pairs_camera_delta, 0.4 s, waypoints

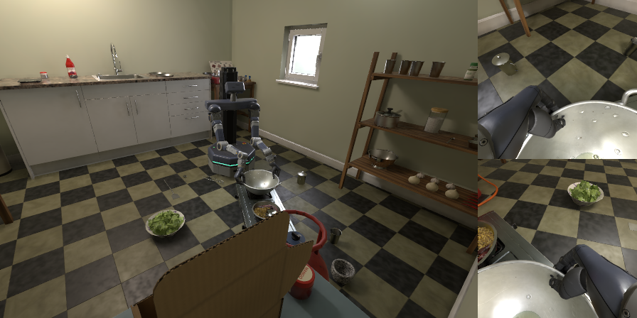R 37 210 1899, 45 88 14, -83 47 -31, 0, tips 16 35 124, 21 49 124, 5 47 121, -13 48 121, -28 51 109. L 322 168 2002, -20 98 -9, -92 -21 -33, 0, tips 16 -36 124, 22 -51 126, 4 -48 122, -13 -47 122, -27 -49 109. Base. Camera 1241, 3 -90 -44

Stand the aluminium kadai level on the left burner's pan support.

R: position x=+0 y=+2 z=+2 rotation rx=+0.3 ry=-0.2 rz=+0.1 grip=+18 thumb thumb_x=-1 thumb_y=-12 thumb_z=+0 index index_x=+0 index_y=+17 index_z=+1 middle middle_x=+0 middle_y=+16 middle_z=+3 ring ring_x=+0 ring_y=+21 ring_z=+0 little little_x=+0 little_y=+17 little_z=+0 | L: position x=-1 y=+3 z=+2 rotation rx=+0.2 ry=+0.2 rz=+0.2 grip=+18 thumb thumb_x=-1 thumb_y=+12 thumb_z=+0 index index_x=+0 index_y=-17 index_z=+0 middle middle_x=-1 middle_y=-16 middle_z=+2 ring ring_x=+0 ring_y=-15 ring_z=+0 little little_x=-1 little_y=-18 little_z=+0 | base forward=+0 left=+0 turn_left=+0.0
